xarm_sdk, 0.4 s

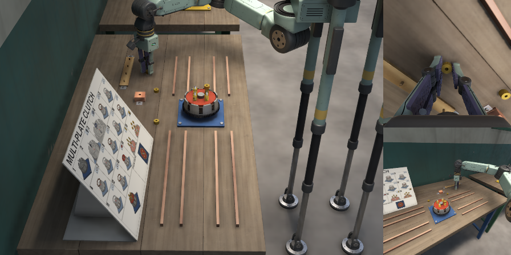R 750 -29 23, 0 0 -100, -71 71 0, 17. Base. Camera 535 1714 1052, 2 -80 -60, -100 -2 -1
arm.set_servo_cartesian([750.3, -29.4, 22.7, -179.9, 0.1, -135.1])
arm.set_gripper_position(117)
base.move(0.0, 0.0, 0.0)

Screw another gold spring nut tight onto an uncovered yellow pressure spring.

arm.set_servo_cartesian([732.5, -5.2, 55.0, -179.9, 0.1, -118.8])
arm.set_gripper_position(65)
base.move(-0.1, 0.0, 0.0)
